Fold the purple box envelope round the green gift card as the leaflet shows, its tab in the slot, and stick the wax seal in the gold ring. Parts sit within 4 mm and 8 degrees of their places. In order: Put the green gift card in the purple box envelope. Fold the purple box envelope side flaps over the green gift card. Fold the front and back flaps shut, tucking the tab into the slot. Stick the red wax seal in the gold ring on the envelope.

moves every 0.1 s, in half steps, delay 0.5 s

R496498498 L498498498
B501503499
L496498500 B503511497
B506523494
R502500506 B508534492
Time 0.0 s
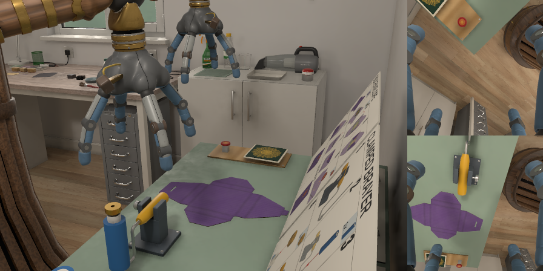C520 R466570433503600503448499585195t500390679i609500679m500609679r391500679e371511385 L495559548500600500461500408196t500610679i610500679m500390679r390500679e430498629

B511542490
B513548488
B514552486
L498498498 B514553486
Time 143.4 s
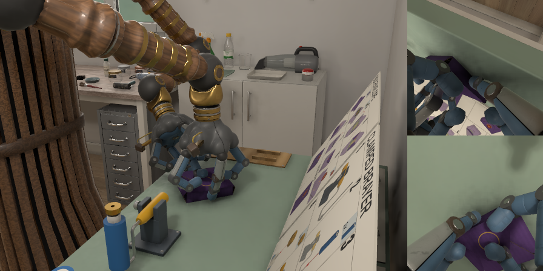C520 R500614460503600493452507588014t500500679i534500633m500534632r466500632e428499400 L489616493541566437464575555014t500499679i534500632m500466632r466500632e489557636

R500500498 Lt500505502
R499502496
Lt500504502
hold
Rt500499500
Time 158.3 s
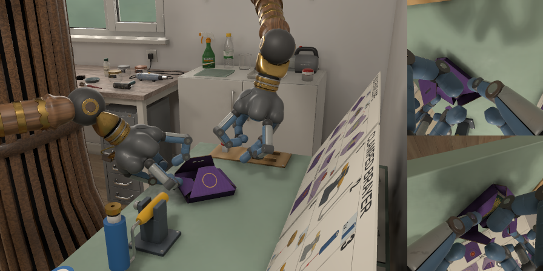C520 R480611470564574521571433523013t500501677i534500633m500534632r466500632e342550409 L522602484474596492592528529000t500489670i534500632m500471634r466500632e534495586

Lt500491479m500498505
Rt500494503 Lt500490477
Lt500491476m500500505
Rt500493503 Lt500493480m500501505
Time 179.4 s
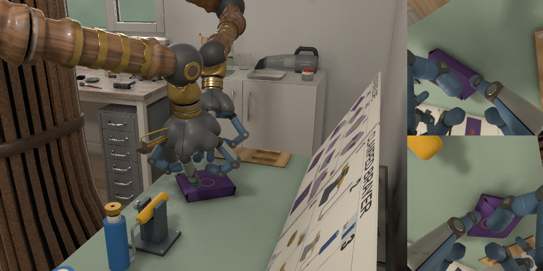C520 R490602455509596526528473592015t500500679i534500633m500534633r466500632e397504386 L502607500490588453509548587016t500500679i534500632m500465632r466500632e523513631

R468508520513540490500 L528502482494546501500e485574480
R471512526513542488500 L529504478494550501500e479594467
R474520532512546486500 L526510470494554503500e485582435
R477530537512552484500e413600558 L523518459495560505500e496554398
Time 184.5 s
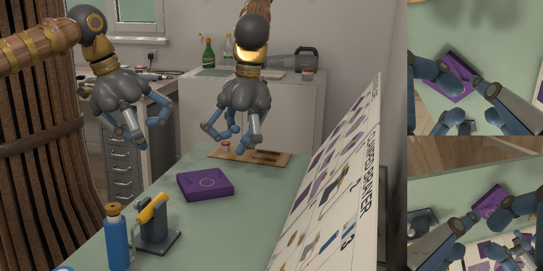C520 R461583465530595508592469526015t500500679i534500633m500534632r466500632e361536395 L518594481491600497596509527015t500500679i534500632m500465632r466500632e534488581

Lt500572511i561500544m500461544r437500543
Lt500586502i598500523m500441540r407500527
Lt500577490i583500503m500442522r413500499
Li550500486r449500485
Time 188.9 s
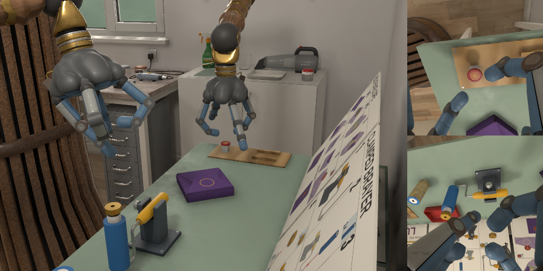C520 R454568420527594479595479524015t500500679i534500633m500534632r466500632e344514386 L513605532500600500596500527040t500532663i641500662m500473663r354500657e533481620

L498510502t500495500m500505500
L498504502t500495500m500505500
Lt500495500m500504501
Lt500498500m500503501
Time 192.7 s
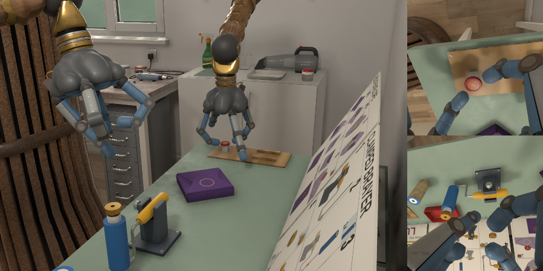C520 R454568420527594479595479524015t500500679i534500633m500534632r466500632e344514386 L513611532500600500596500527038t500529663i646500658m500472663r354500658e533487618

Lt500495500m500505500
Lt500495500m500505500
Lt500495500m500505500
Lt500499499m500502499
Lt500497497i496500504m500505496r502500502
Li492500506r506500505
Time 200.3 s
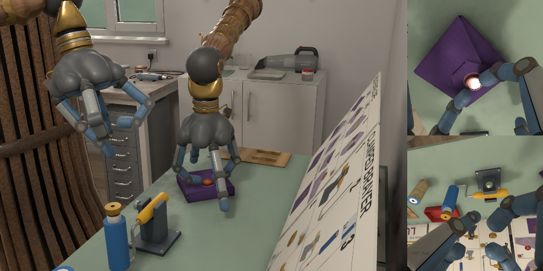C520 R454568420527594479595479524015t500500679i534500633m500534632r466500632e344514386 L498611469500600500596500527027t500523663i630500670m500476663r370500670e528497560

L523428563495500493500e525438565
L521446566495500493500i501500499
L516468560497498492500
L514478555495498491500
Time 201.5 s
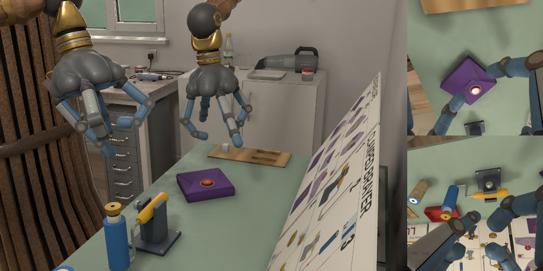C520 R454568420527594479595479524015t500500679i534500633m500534632r466500632e344514386 L507588494513599492595490528055t500537667i643500660m500463667r354500658e535476590

L511486553495498491500
L505494524
L501498506500500498500
hold
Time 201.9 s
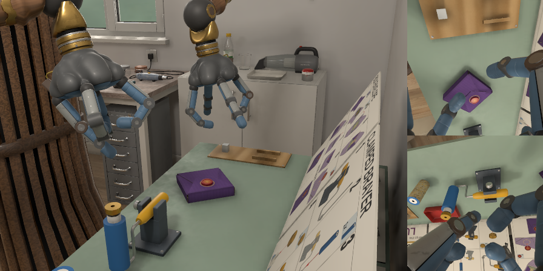C520 R454568420527594479595479524015t500500679i534500633m500534632r466500632e344514386 L511584510524596486593481531055t500537667i643500660m500463667r354500658e535472608

hold
hold
hold
hold
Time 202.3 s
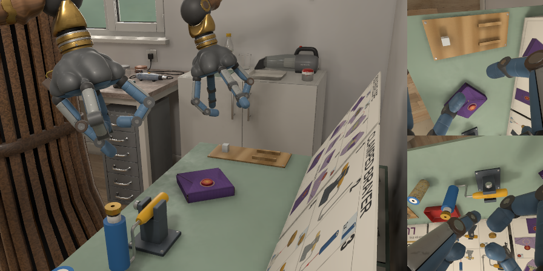C520 R454568420527594479595479524015t500500679i534500633m500534632r466500632e344514386 L514581519530594482592477532055t500537667i643500660m500463667r354500658e534470616

hold
hold
hold
hold
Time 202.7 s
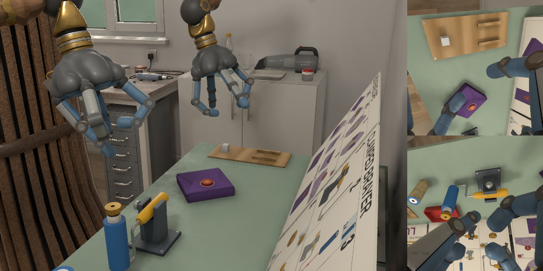C520 R454568420527594479595479524015t500500679i534500633m500534632r466500632e344514386 L514581519530594482592477532055t500537667i643500660m500463667r354500658e534470616

hold
hold
hold
hold
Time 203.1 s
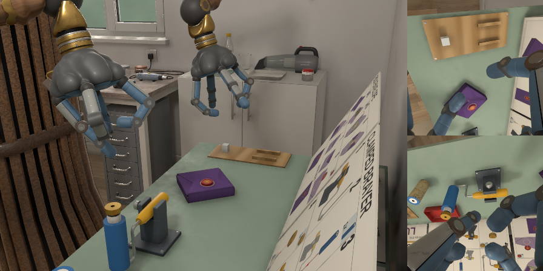C520 R454568420527594479595479524015t500500679i534500633m500534632r466500632e344514386 L514581519530594483592477532055t500537667i643500660m500463667r354500658e534470616

hold
hold
hold
hold
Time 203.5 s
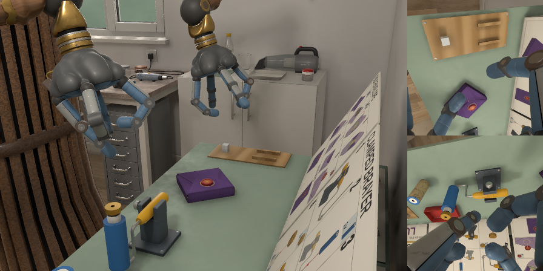C520 R454568420527594479595479524015t500500679i534500633m500534632r466500632e344514386 L514581519530594483592477532055t500537667i643500660m500463667r354500658e534470616

done
